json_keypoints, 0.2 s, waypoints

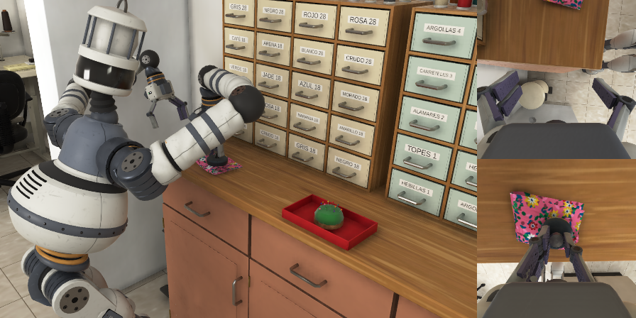R 392 -75 919, 9 -1 -100, -2 -100 0, 24. L 410 196 930, 4 -42 -91, -100 -9 0, 120. Camera -454 -1087 1462, 62 67 -40, 73 -68 0
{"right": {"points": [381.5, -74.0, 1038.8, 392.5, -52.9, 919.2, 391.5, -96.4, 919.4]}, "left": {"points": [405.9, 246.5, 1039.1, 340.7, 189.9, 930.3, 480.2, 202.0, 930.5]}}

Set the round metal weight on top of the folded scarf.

{"right": {"points": [378.2, -74.9, 1030.8, 388.7, -65.5, 911.2, 388.3, -85.5, 911.3]}, "left": {"points": [405.8, 246.3, 1039.1, 340.6, 189.7, 930.2, 480.1, 201.9, 930.4]}}
